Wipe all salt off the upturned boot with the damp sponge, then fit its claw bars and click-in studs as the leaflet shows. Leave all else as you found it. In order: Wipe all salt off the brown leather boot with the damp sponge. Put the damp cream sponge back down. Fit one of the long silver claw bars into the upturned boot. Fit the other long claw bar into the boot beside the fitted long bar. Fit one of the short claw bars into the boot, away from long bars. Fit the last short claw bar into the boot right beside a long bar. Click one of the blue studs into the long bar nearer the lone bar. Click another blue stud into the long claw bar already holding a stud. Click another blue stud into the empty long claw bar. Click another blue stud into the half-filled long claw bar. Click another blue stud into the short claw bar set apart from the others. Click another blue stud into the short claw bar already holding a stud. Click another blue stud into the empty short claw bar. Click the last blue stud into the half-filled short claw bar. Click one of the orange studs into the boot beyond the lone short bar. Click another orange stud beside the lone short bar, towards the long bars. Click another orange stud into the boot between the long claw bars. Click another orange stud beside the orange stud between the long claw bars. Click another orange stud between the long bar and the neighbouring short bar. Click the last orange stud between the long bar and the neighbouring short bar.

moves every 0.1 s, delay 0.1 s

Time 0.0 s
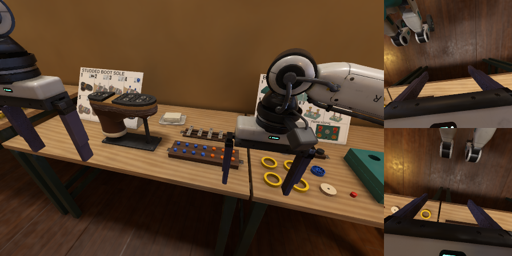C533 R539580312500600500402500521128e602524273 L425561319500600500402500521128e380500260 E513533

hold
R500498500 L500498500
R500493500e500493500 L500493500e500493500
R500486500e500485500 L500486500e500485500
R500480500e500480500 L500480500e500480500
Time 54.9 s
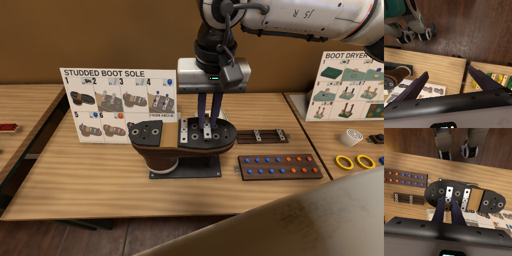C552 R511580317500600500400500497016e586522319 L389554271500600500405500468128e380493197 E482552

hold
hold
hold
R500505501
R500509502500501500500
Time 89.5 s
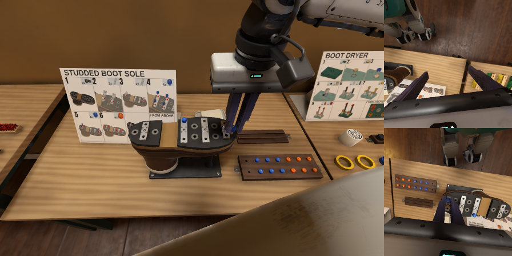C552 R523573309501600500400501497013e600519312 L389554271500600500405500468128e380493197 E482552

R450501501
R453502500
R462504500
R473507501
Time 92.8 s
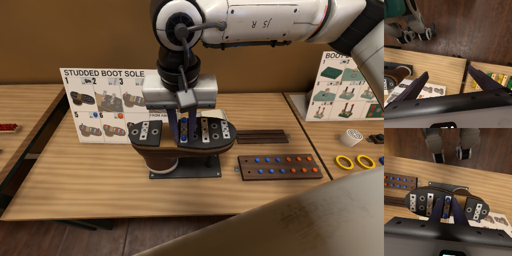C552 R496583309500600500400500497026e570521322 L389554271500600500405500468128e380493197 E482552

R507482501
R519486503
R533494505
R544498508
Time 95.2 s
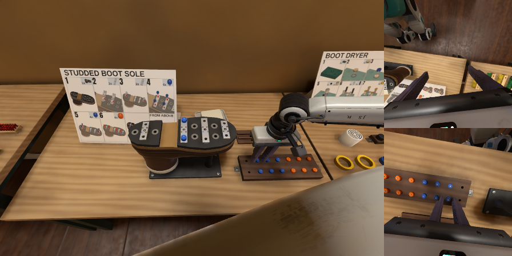C552 R564636320500600500400500497026e625539289 L389554271500600500405500468128e380493197 E482552

hold
hold
R500500500500500500474
hold
hold
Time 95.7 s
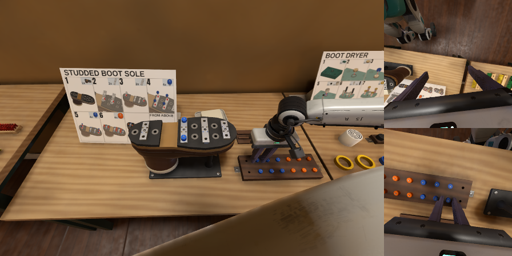C552 R564637321500600500400500497026e625539289 L389554271500600500405500468128e380493197 E482552

hold
hold
hold
R499497500
R499485500
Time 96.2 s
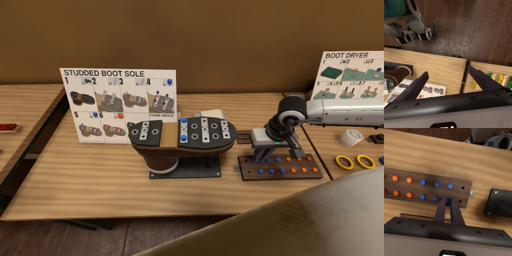C552 R564637321500600500400500497013e625539289 L389554271500600500405500468128e380493197 E482552

R499472500
R497459500
R493450501
R487448501
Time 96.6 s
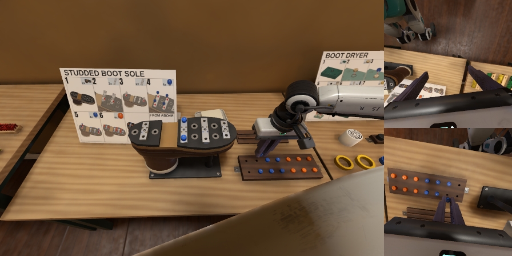C552 R563622321500600501400500497013e627536287 L389554271500600500405500468128e380493197 E482552

R483449501
R482449502
R481449502e488487518 Le500500501
R480449501
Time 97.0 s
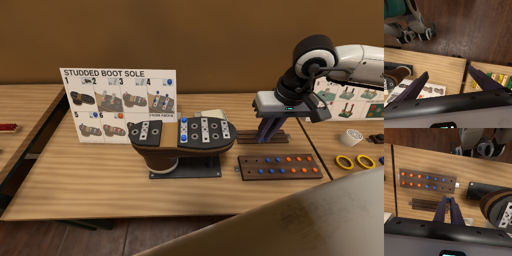C552 R556599321500600501400500497013e625532290 L389554271500600500405500468128e380493197 E482552

R479450502
R474454502
R466459503
R457471504e462482532
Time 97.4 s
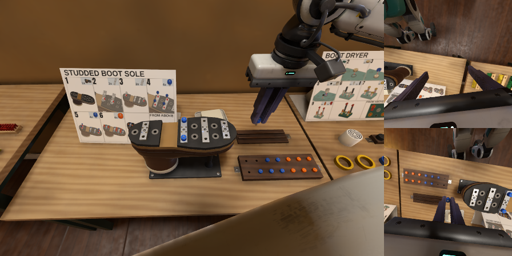C552 R545578322500600501400500497013e617526299 L389554271500600500405500468128e380493197 E482552

R450484505e457483531
R447495505
R448503504
R456508504
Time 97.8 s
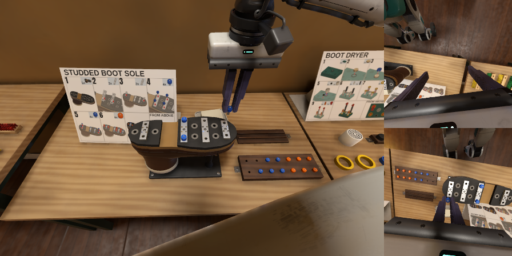C552 R523571324501600500400501497013e598519313 L389554271500600500405500468128e380493197 E482552

R467510503
R481511502
R493511501
hold
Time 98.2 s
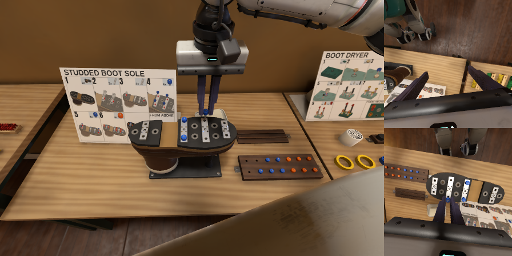C552 R510576325500600500400500497013e585519319 L389554271500600500405500468128e380493197 E482552

R500502500
R500500500
hold
R501501500
R500507501
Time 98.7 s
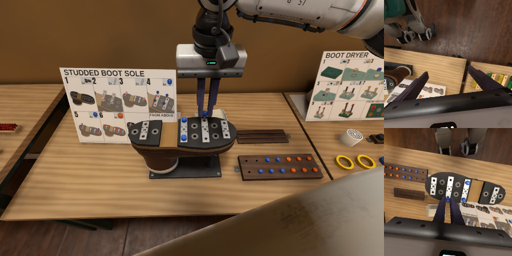C552 R510577325500600500400500497013e585520319 L389554271500600500405500468128e380493197 E482552

R500514501
R500517501
R500517500
R500514500
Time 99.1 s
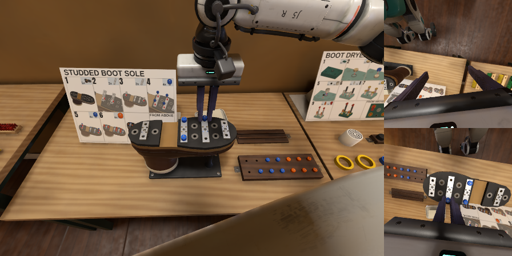C552 R510583325500600500400500497013e585523319 L389554271500600500405500468128e380493197 E482552

R500514499
R501515499
hold
hold
hold
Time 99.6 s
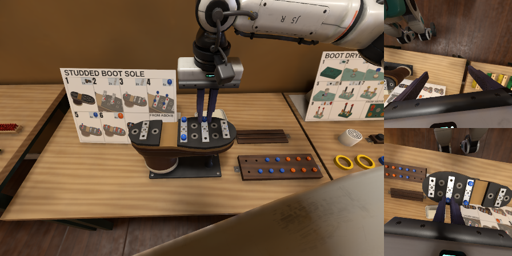C552 R510584326500600501400500497013e585524320 L389554271500600500405500468128e380493197 E482552

R500509500
R500504500
R500502500
R500500500500500500513
R500499500
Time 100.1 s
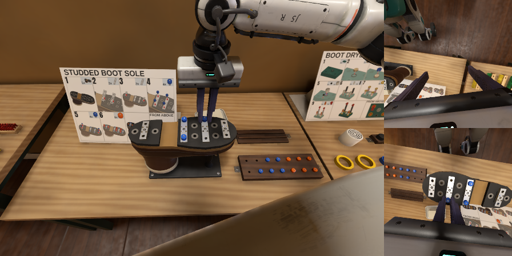C552 R510583325500600500400500497013e585523319 L389554271500600500405500468128e380493197 E482552

hold
hold
hold
hold
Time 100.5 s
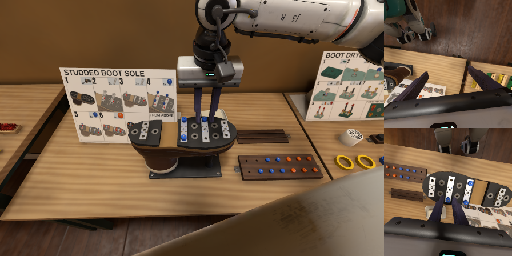C552 R510583325500600501400500497026e585523319 L389554271500600500405500468128e380493197 E482552

R502490499e501493499
R507482498e504489497
R518485494e516494493
R531493490e531499487
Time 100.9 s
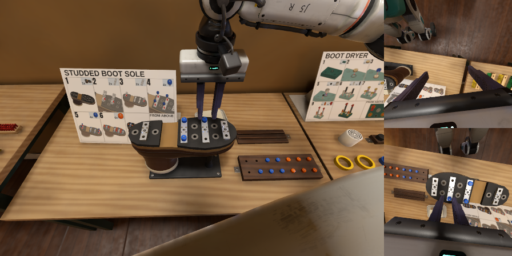C552 R512580325500600501400500497026e586521318 L389554271500600500405500468128e380493197 E482552

R542498488
R549500485
R551501484
R551502485
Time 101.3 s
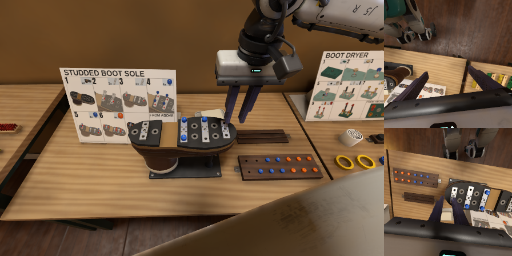C552 R532577319499600501400499497026e603522310 L389554271500600500405500468128e380493197 E482552

R550508485
R547517486
R539529488499500499500
R531539491
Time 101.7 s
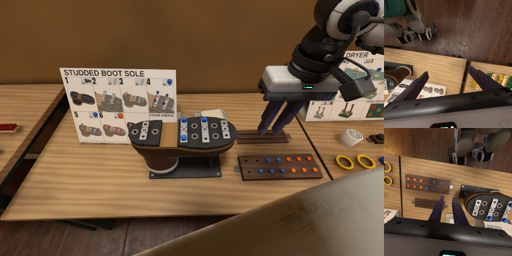C552 R553583313499600501400499497026e623527292 L389554271500600500405500468128e380493197 E482552

R521546494
R514550496
R509552497
R507552498
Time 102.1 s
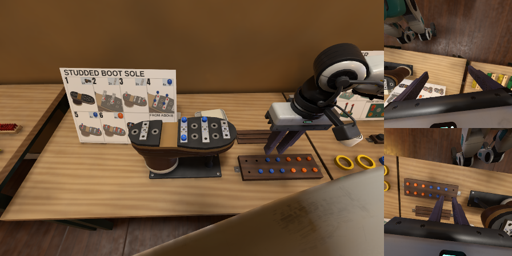C552 R562604310500600500400500497026e631532280 L389554271500600500405500468128e380493197 E482552

R505552499
R503551499
R502545500
R501537500e495504511
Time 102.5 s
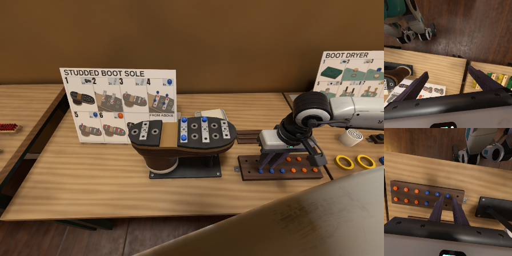C552 R564627309500600500400500497026e630535281 L389554271500600500405500468128e380493197 E482552

R500525500e495502509
R500513501
R500506499
R500501500
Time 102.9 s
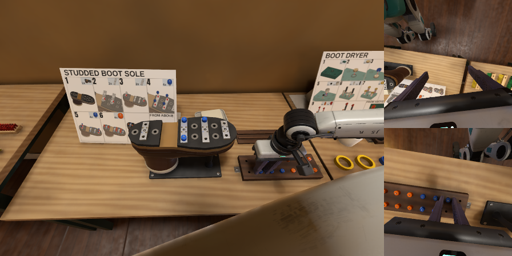C552 R564637309500600500400500497026e628537285 L389554271500600500405500468128e380493197 E482552

hold
hold
R500500500500500500474
hold
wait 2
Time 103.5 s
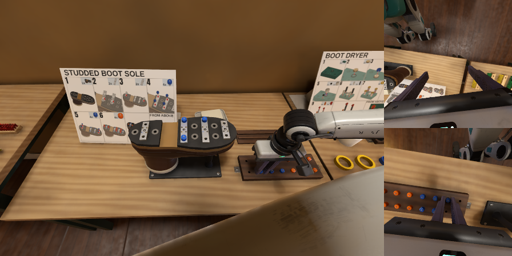C552 R564637309500600500400500497018e628538285 L389554271500600500405500468128e380493197 E482552

hold
hold
R500492500
R500479500
R498465500
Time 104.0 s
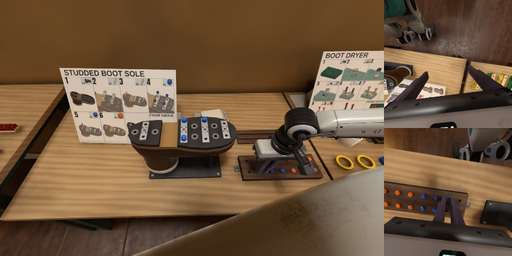C552 R564636309500600500400500497013e628537284 L389554271500600500405500468128e380493197 E482552

R496454500
R492448500
R487447500
R485448500
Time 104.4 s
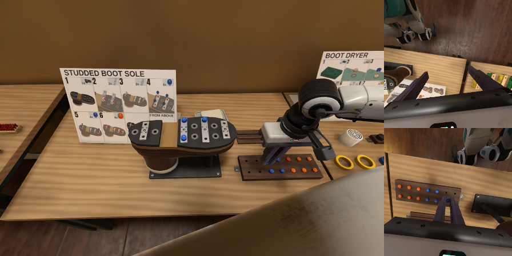C552 R562614309500600501400500497013e630534281 L389554271500600500405500468128e380493197 E482552

R484448500
R482449500
R480450500
R474453501e478482530
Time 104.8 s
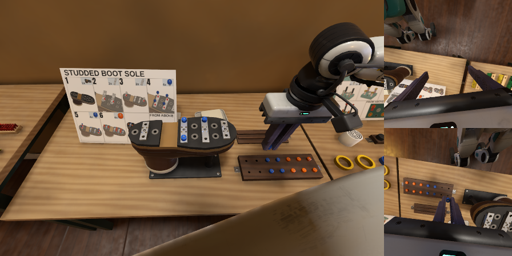C552 R554591309500600501400500497013e627530287 L389554271500600500405500468128e380493197 E482552

R465459501
R457469501
R451481501
R447491500
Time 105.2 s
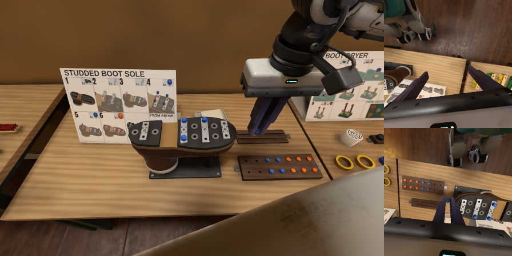C552 R538575309501600500400501497013e614523302 L389554271500600500405500468128e380493197 E482552

R445497500e450486530
R451501501
R461505501
R474508500
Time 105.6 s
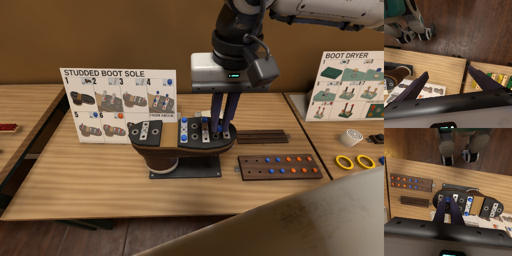C552 R516574309501600500400501497013e591517316 L389554271500600500405500468128e380493197 E482552

R488510500
R497508501
R500504500
hold
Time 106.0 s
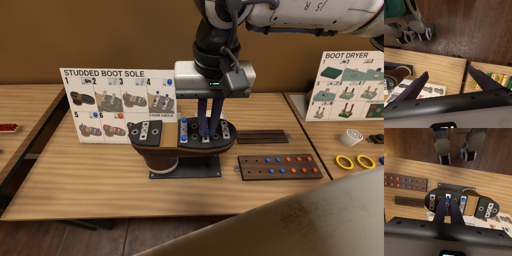C552 R511577309500600500400500497013e585518318 L389554271500600500405500468128e380493197 E482552

hold
hold
R500507501
R500515501
R501517501
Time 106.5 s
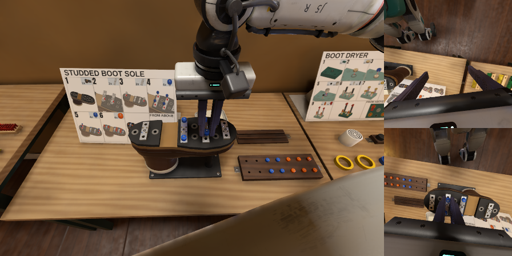C552 R511578309500600500400500497013e585519318 L389554271500600500405500468128e380493197 E482552

R501516501
R500514500
R500514500
hold
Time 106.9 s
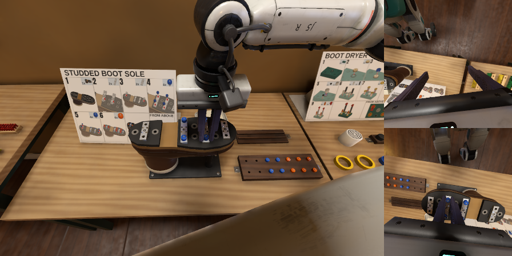C552 R511584310500600501400500497013e585522319 L389554271500600500405500468128e380493197 E482552

hold
hold
hold
R500508501
R500504501
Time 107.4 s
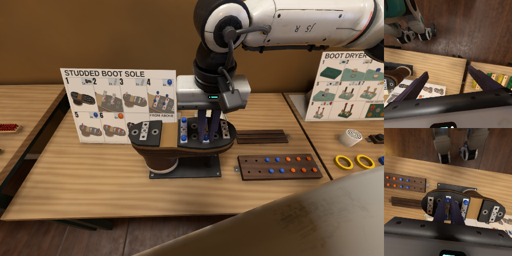C552 R511584310500600501400500497013e585522319 L389554271500600500405500468128e380493197 E482552

R500501501
R500499500500500500513
R500499500
hold
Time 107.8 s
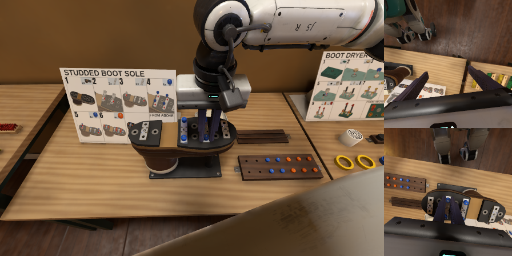C552 R511584309500600500400500497013e585522319 L389554271500600500405500468128e380493197 E482552

hold
hold
hold
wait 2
R503490501
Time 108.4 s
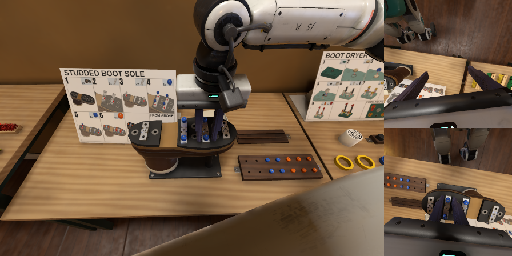C552 R511584310500600500400500497026e585522319 L389554271500600500405500468128e380493197 E482552

R507481501
R519485503
R533494506e535498485
R545499507
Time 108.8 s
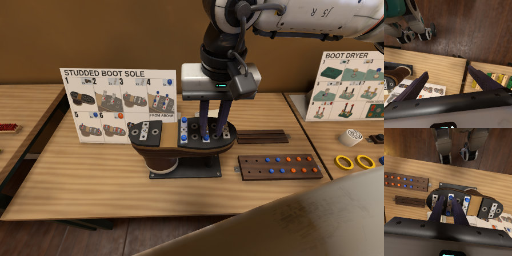C552 R515578310500600500400500497026e590520317 L389554271500600500405500468128e380493197 E482552

R551500508
R553501509
R553504509
R551511509
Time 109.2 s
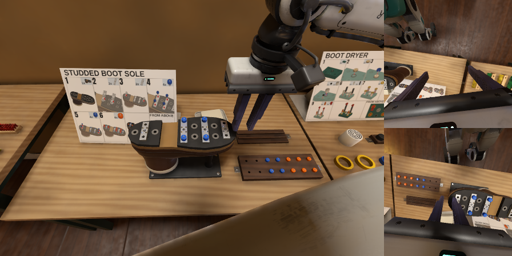C552 R537578314499600500400499497026e611523305 L389554271500600500405500468128e380493197 E482552

R549519508
R543529507
R537537506
R530544506
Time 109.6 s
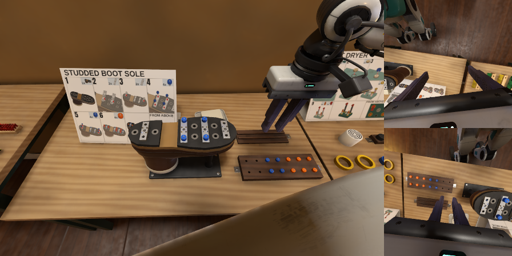C552 R558586318499600500400499497026e626529288 L389554271500600500405500468128e380493197 E482552

R524548505
R520549504
R517550503
R513551502
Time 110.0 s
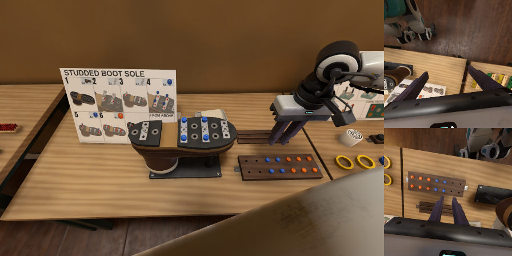C552 R570607320500600500400500497026e632532278 L389554271500600500405500468128e380493197 E482552

R509551502
R504546501
R501538500
R500525500
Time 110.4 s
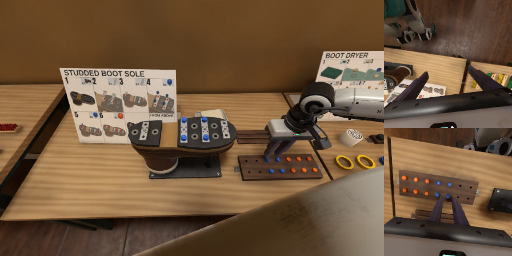C552 R574629321500600500400500497026e631535280 L389554271500600500405500468128e380493197 E482552

R500514500
hold
R500501500
hold
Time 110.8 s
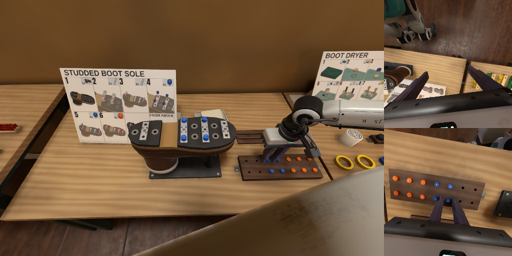C552 R574637321500600500400500497026e629537282 L389554271500600500405500468128e380493197 E482552

hold
R500500500500500500474
hold
hold
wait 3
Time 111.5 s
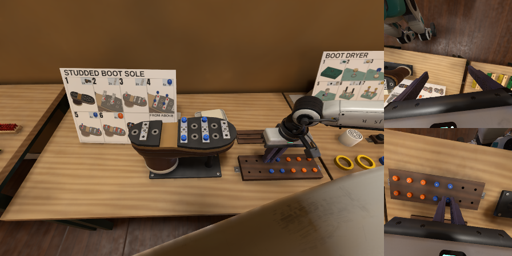C552 R574637321500600500400500497013e630537282 L389554271500600500405500468128e380493197 E482552

R500492500
R500479500
R498465500
R494455500
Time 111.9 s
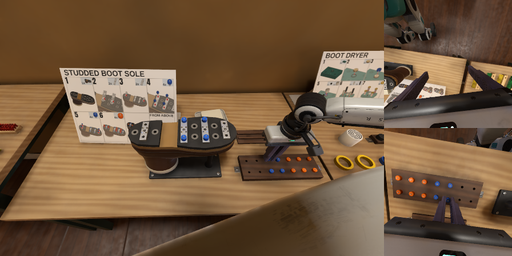C552 R574633321500600500400500497013e630536280 L389554271500600500405500468128e380493197 E482552

R489450500
R483449500
R480450500
R479450500e492491517 Le500500499
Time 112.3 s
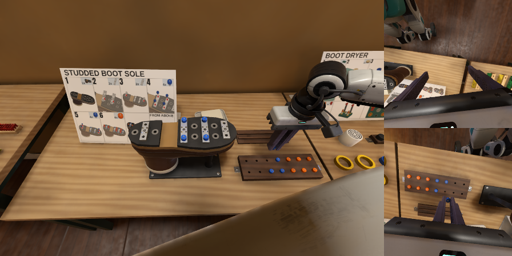C552 R569611321500600501400500497013e631533279 L389554271500600500405500468128e380493197 E482552

R477451500
R475451501
R471456500
R465461500
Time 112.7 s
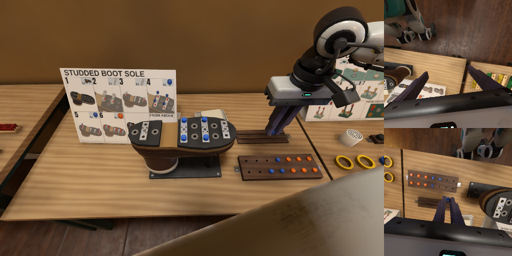C552 R559589321500600501400500497013e626529288 L389554271500600500405500468128e380493197 E482552

R457468500
R451477501
R448487501e459483534
R447495501
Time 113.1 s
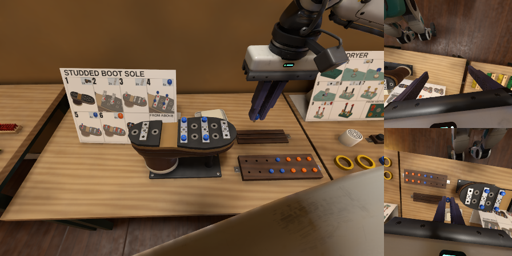C552 R544576321501600500400501497013e612523304 L389554271500600500405500468128e380493197 E482552

R446498501
R446500501
R446500501
R446500501
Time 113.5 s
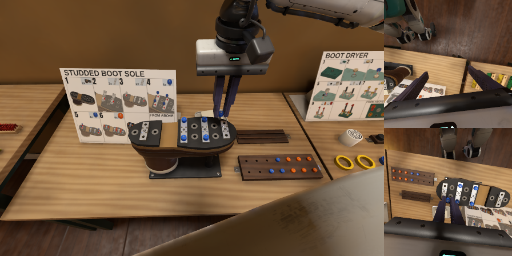C552 R517573321501600500400501497013e590518316 L389554271500600500405500468128e380493197 E482552

R446500501
R446500501e449495507
R446500501e449495503
R446500501e449495499
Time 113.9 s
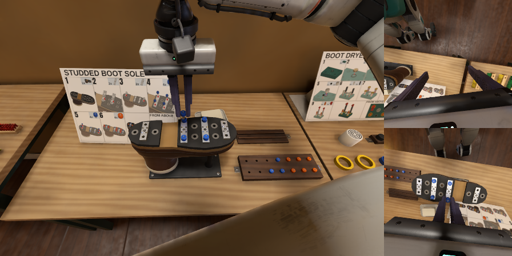C552 R496573321501600500400501497013e567516321 L389554271500600500405500468128e380493197 E482552

R452502501
R462504501
R475507501
R488510501
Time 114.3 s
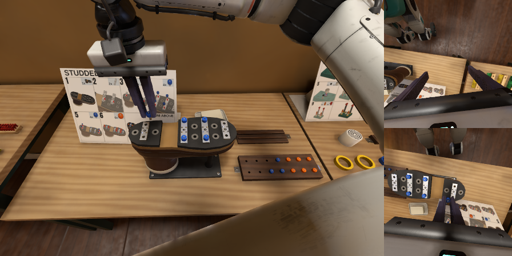C552 R472574321501600500400501497013e546515320 L389554271500600500405500468128e380493197 E482552

R497508501
R500504501
hold
hold
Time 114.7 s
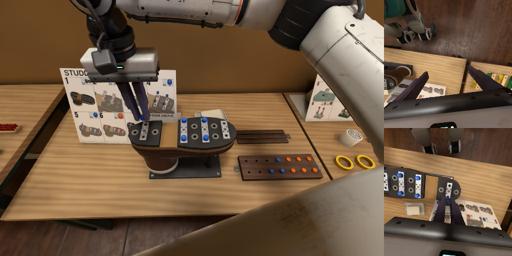C552 R469577321500600500400500497013e543517320 L389554271500600500405500468128e380493197 E482552

hold
R501507501
R501514501
R500517501
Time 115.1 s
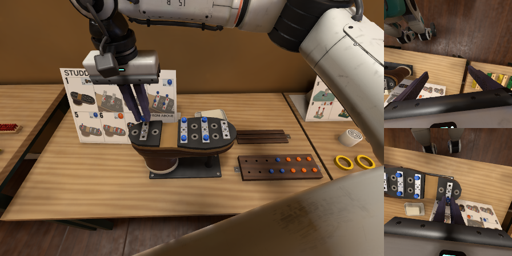C552 R469580322500600500400500497013e544517320 L389554271500600500405500468128e380493197 E482552

R500517500
R500515500
R500513501
R500514501
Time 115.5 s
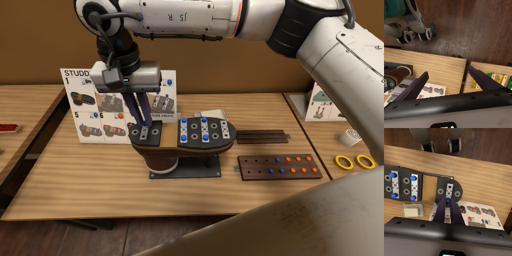C552 R468584322500600501400500497013e544520321 L389554271500600500405500468128e380493197 E482552

hold
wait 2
R501509501
R501505501
R500502501
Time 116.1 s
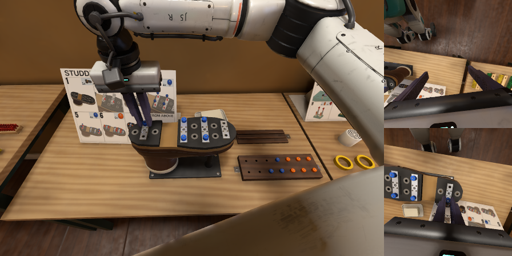C552 R469584322500600500400500497013e544520321 L389554271500600500405500468128e380493197 E482552

R500500501500501500513
R500499501
R500499501500500500500
hold
